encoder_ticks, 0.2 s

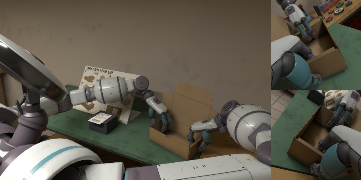R joints -38 125 67 86 136 -61 -68, 786 -276 874, 1 4 -100, 10 99 4, 3, tips 23 47 152, 30 71 153, 6 71 152. L joints 115 27 -71 79 108 -69 -46, 819 -51 886, -1 -13 -99, 4 99 -13, 19, tips 22 -47 151, 29 -84 154, 6 -88 153. Torso joints 281. Base. Camera -108 -528 1470, 77 53 -34, 58 -82 3
1612,3474,2812,3029,3596,1354,1276,3,23,47,152,30,71,153,6,71,152,3352,2350,1242,2942,3273,1260,1526,19,22,-47,151,29,-84,154,6,-88,153,281,0,0,2048

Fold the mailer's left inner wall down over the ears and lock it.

1607,3476,2811,3027,3596,1356,1273,0,26,71,142,29,53,146,7,63,149,3358,2343,1235,2930,3270,1239,1512,0,25,-68,144,29,-73,151,6,-83,152,280,0,0,2048
